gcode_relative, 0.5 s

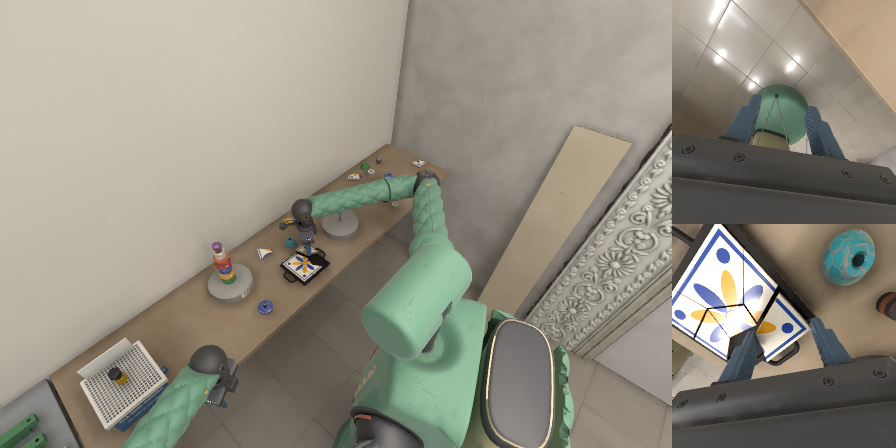R 587 -442 56, 0 0 -100, 67 -74 0, 61. L 518 173 96, 0 0 -100, 18 -98 0, 52. Base. Camera 88 359 1139, 29 -64 -71, -91 -41 -1

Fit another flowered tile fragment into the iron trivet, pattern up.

T1 G91 G1 X0.6 Y2.0 Z-11.3 A-0.2 B0.7 C0.1 S56.3
